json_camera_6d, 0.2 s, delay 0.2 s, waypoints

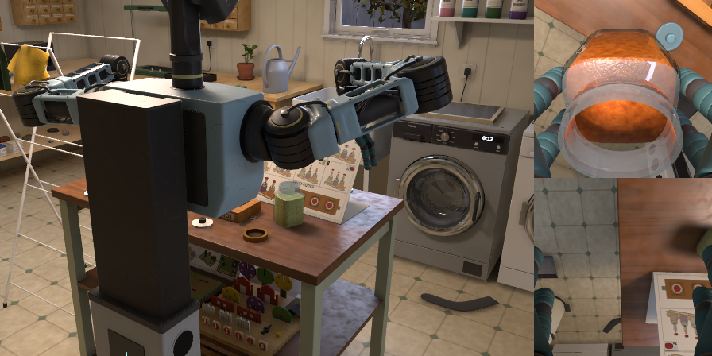R 205 -50 1361, -1 94 34, -83 -19 53, 112, tips 19 -66 131, 19 66 131, -19 66 131, -19 -66 131. L -457 -126 1652, -1 94 34, 100 3 -5, 71, tips 19 42 131, 19 -45 131, -19 -45 131, -19 43 131. Base. Camera 678, 1 -94 -34
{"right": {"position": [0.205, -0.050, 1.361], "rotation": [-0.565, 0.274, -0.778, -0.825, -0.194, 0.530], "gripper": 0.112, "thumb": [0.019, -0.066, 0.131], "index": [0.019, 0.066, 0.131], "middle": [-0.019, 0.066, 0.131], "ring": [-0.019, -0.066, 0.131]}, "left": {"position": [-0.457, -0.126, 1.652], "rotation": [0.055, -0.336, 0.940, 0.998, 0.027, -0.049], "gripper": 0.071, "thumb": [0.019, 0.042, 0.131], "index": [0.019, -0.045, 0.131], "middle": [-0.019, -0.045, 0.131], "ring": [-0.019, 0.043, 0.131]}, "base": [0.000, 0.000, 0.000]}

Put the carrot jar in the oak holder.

{"right": {"position": [0.206, -0.050, 1.360], "rotation": [-0.565, 0.276, -0.778, -0.825, -0.195, 0.530], "gripper": 0.112, "thumb": [0.019, -0.066, 0.131], "index": [0.019, 0.066, 0.131], "middle": [-0.019, 0.066, 0.131], "ring": [-0.019, -0.066, 0.131]}, "left": {"position": [-0.375, -0.121, 1.593], "rotation": [-0.248, -0.327, 0.912, 0.969, -0.075, 0.237], "gripper": 0.057, "thumb": [0.019, 0.013, 0.125], "index": [0.019, 0.000, 0.120], "middle": [-0.019, 0.000, 0.120], "ring": [-0.019, 0.001, 0.120]}, "base": [0.000, 0.000, 0.000]}
